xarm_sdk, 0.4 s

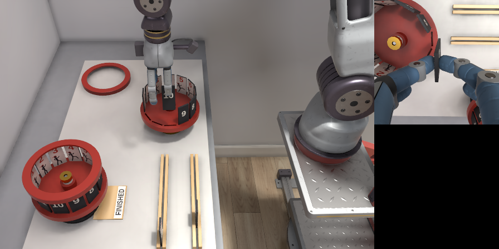R 725 -56 247, 0 0 -100, -2 100 0, 1, tips 18 -7 147, 18 9 146, -18 41 147, -18 -41 146. Base. Camera 677 619 807, -2 -70 -72, -100 3 0
arm.set_servo_cartesian([724.8, -55.7, 246.6, -179.7, 0.1, -178.7])
arm.set_gripper_position(4)
arm.move_thumb(18.5, -7.3, 146.7)
arm.move_index(18.4, 9.2, 146.3)
arm.move_middle(-18.4, 41.2, 146.6)
arm.move_ring(-18.4, -40.8, 146.4)
base.move(0.0, 0.0, 0.0)

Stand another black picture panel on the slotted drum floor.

arm.set_servo_cartesian([724.3, -66.9, 184.6, -176.1, -0.2, -178.2])
arm.set_gripper_position(0)
arm.move_thumb(18.5, -4.9, 145.9)
arm.move_index(18.4, 3.2, 143.7)
arm.move_ring(-18.4, -41.3, 146.6)
base.move(0.0, 0.1, 0.0)
